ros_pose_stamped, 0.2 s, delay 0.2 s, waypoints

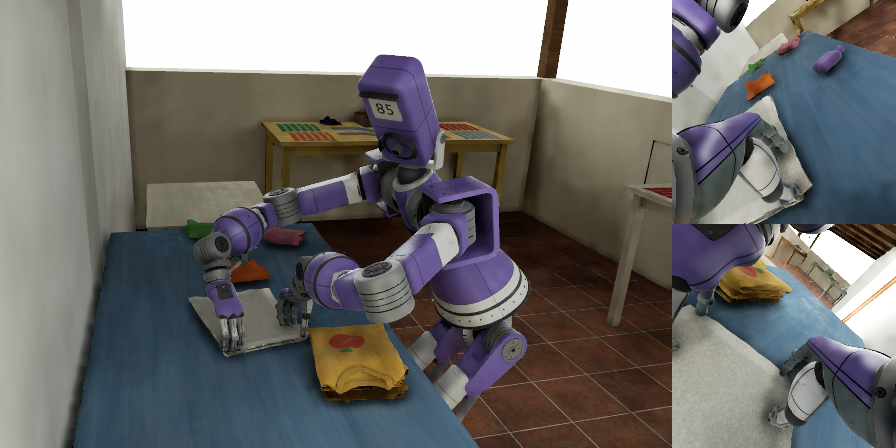R 551 53 821, 3 1 -100, -22 98 0, 49, tips 15 15 124, 21 79 126, 4 79 125, -13 79 122. L 382 18 820, 1 0 -100, -22 97 0, 49, tips 15 -15 124, 21 -79 125, 4 -79 125, -13 -79 122. Base. Camera 689 1336 1560, -27 -91 -32, -96 27 5
right_pose: {position: {x: 0.5515, y: 0.0529, z: 0.8208}, orientation: {x: -0.110, y: 0.994, z: 0.004, w: 0.016}}
right_gripper: {position: 0.0488}
right_thumb: {thumb_x: 0.0148, thumb_y: 0.0150, thumb_z: 0.1243}
right_index: {index_x: 0.0213, index_y: 0.0788, index_z: 0.1257}
right_middle: {middle_x: 0.0039, middle_y: 0.0787, middle_z: 0.1251}
right_ring: {ring_x: -0.0127, ring_y: 0.0788, ring_z: 0.1218}
left_pose: {position: {x: 0.3823, y: 0.0183, z: 0.8204}, orientation: {x: -0.113, y: 0.994, z: -0.001, w: 0.004}}
left_gripper: {position: 0.0489}
left_thumb: {thumb_x: 0.0149, thumb_y: -0.0148, thumb_z: 0.1243}
left_index: {index_x: 0.0209, index_y: -0.0786, index_z: 0.1254}
left_middle: {middle_x: 0.0041, middle_y: -0.0788, middle_z: 0.1252}
left_ring: {ring_x: -0.0127, ring_y: -0.0794, ring_z: 0.1216}
base: {forward: 0.0000, left: 0.0000, turn_left: 0.000}

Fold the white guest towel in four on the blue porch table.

right_pose: {position: {x: 0.5515, y: 0.0529, z: 0.8158}, orientation: {x: -0.108, y: 0.994, z: 0.003, w: 0.017}}
right_thumb: {thumb_x: 0.0155, thumb_y: 0.0157, thumb_z: 0.1243}
right_index: {index_x: 0.0213, index_y: 0.0778, index_z: 0.1257}
right_middle: {middle_x: 0.0039, middle_y: 0.0779, middle_z: 0.1252}
right_ring: {ring_x: -0.0120, ring_y: 0.0799, ring_z: 0.1218}
left_pose: {position: {x: 0.3822, y: 0.0184, z: 0.8154}, orientation: {x: -0.118, y: 0.993, z: 0.000, w: 0.003}}
left_gripper: {position: 0.0486}
left_thumb: {thumb_x: 0.0150, thumb_y: -0.0148, thumb_z: 0.1243}
left_index: {index_x: 0.0209, index_y: -0.0792, index_z: 0.1254}
left_middle: {middle_x: 0.0041, middle_y: -0.0793, middle_z: 0.1253}
left_ring: {ring_x: -0.0126, ring_y: -0.0797, ring_z: 0.1216}
base: {forward: -0.0004, left: -0.0006, turn_left: -0.001}
